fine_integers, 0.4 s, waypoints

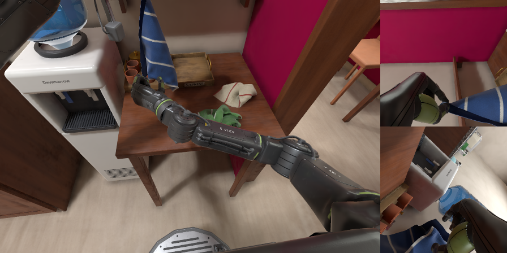R 572 54 179, 99 -10 4, 10 99 -2, 31, tips 15 15 124, 15 78 125, 6 43 74, -10 40 66, -21 39 59. L 634 20 393, 84 -1 -54, -17 94 -29, 0, tips 14 -43 122, 17 -53 124, 7 -45 63, -10 -43 56, -22 -42 51. Base. Head -8 52. Camera 98 -10 535, 61 -9 -79, -14 -99 0
57196,5449,17948,636,15339,-960,3091,1485,1463,12419,1498,7813,12529,622,4296,7443,-1007,3999,6623,-2111,3923,5942,63411,2029,39252,-3645,21154,-2162,0,1367,-4295,12236,1658,-5324,12405,650,-4501,6303,-997,-4329,5594,-2192,-4185,5054,0,0,0,-1403,9078

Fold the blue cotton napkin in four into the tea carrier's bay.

57197,7547,17390,1166,14198,-1682,2148,1528,2207,12421,1520,7155,12533,622,4396,7443,-1007,4099,6623,-2111,3923,6042,63404,2039,39258,-3641,21153,-2164,51,1682,-5397,11766,1870,-4183,11916,647,-4504,6296,-1009,-4352,5588,-2155,-4186,5045,5,-2,0,-1416,9068
